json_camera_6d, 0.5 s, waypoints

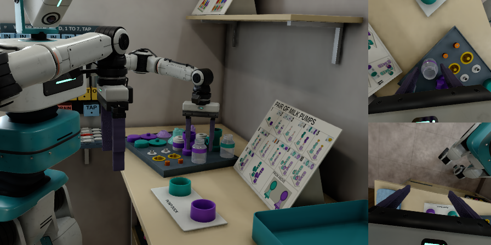R -165 74 907, -3 97 25, -35 -25 90, 128. L 57 89 1458, -3 97 25, -99 -7 13, 71. Base. Camera 529, 3 -97 -25
{"right": {"position": [-0.165, 0.074, 0.907], "rotation": [-0.935, 0.058, -0.351, -0.354, -0.247, 0.902], "gripper": 0.128}, "left": {"position": [0.057, 0.089, 1.458], "rotation": [-0.140, 0.241, -0.960, -0.990, -0.066, 0.127], "gripper": 0.071}, "base": [0.000, 0.000, 0.000]}

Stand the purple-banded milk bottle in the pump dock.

{"right": {"position": [-0.165, 0.074, 0.907], "rotation": [-0.935, 0.058, -0.351, -0.354, -0.247, 0.902], "gripper": 0.128}, "left": {"position": [0.057, 0.093, 1.459], "rotation": [-0.133, 0.238, -0.962, -0.990, -0.067, 0.120], "gripper": 0.043}, "base": [0.000, 0.000, 0.000]}
